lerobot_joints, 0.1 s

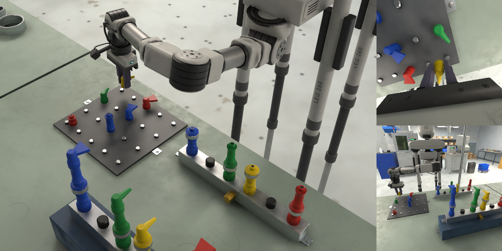R joints -8 104 90 115 77 85 81, 526 -339 53, 1 1 -100, -12 -99 -1, 24. Torso joints 594. Base. Camera 1262 645 966, -54 -51 -67, -69 73 0
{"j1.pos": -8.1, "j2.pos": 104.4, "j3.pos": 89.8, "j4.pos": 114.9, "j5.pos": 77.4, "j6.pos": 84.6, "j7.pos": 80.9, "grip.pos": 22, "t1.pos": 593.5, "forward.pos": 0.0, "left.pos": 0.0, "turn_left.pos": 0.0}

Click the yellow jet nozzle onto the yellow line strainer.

{"j1.pos": -16.4, "j2.pos": 105.7, "j3.pos": 86.2, "j4.pos": 120.0, "j5.pos": 74.6, "j6.pos": 86.2, "j7.pos": 82.2, "grip.pos": 1, "t1.pos": 593.5, "forward.pos": 0.0, "left.pos": 0.0, "turn_left.pos": 0.0}
